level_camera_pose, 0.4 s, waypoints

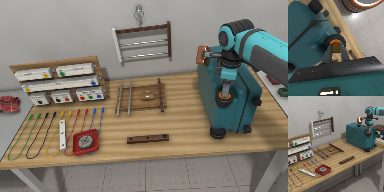R 245 524 582, 0 100 0, -39 0 -92, 24. Camera 1570, -8 66 75, 99 12 0
R561631395500600500461500408024

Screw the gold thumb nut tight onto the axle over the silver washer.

R561631396500600500402500480000
